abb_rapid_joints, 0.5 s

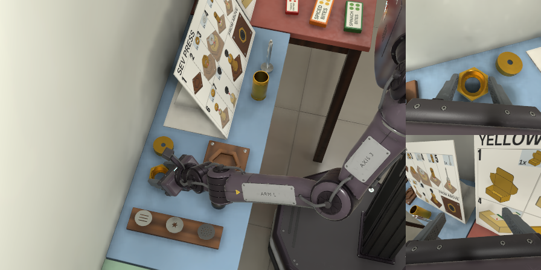R joints -11 84 -24 79 -20 39 -114, 462 -483 208, 54 54 -65, 52 -82 -25, 110. L joints 17 25 -30 58 -20 -12 -153, 606 212 29, 64 -29 -71, -41 -91 0, 58. Torso joints 915. Camera 329 955 1500, 11 -52 -85, -97 -22 1
T_ROB_R: MoveAbsJ [-11.3,83.7,-23.6,78.7,-20.4,39.1,-113.7], vmax, fine, tool0;
T_ROB_R: g_MoveTo 110.0;
T_ROB_L: MoveAbsJ [16.7,24.5,-29.9,57.9,-19.8,-11.8,-153.4], vmax, fine, tool0;
T_ROB_L: g_MoveTo 57.7;
Set_torso [915.1];

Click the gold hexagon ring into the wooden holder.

T_ROB_R: MoveAbsJ [-11.7,83.9,-23.5,78.8,-20.0,39.2,-113.5], vmax, fine, tool0;
T_ROB_L: MoveAbsJ [11.5,28.0,-28.2,71.0,-19.6,-19.1,-148.5], vmax, fine, tool0;
T_ROB_L: g_MoveTo 47.7;
